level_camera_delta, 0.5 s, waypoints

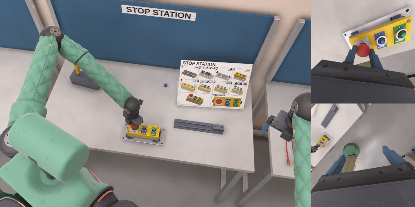R 441 877 424, 0 100 0, 80 0 -59, 110. L -101 1423 774, 0 100 0, 75 0 -66, 38. Base. Camera 1525, 1 84 54, 100 -2 0

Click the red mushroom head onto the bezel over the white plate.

R500500500 L500505499500500500491 B500500500
